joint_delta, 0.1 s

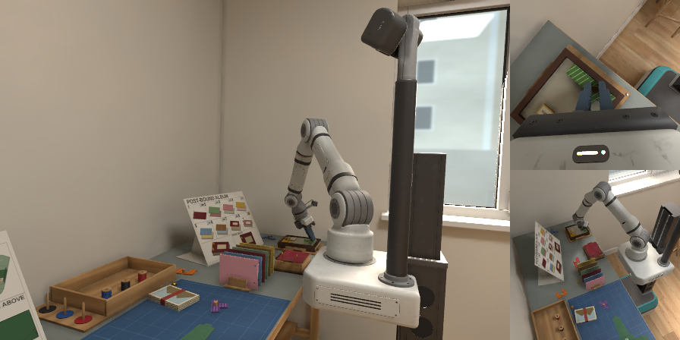R joints 54 44 108 -54 37 -51, 285 -492 868, -35 -35 -87, -70 72 -1, 12. Torso joints 534. Camera -40 1089 1277, 37 -93 -6, -93 -37 3

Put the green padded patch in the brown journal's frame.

R500505498499500506488
